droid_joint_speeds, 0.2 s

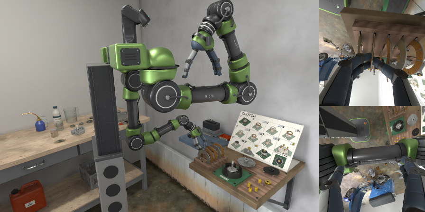R joints 0 79 129 0 112 0, 261 -219 1487, 0 0 -100, 100 0 0, 126, tips 0 -75 146, 12 74 147, -12 74 147. L joints 2 -8 117 20 -61 -156, 506 124 940, 15 -58 -80, 97 26 0, 0, tips 0 8 143, 12 -7 146, -12 -7 146. Torso joints 681. Base. Camera -168 -888 1576, 33 90 -27, 93 -35 -4

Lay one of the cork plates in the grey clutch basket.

[0.00, 0.00, 0.00, 0.00, 0.00, 0.00, 0.00, 0.000, 0.000, 0.000, 0.000, 0.000, 0.000, 0.000, 0.000, 0.000, -0.01, 0.04, 0.15, -0.04, -0.18, 0.08, 1.00, 0.000, 0.000, 0.000, 0.000, 0.000, 0.000, 0.000, 0.000, 0.000, 0.000, 0.000, 0.000, 0.00]
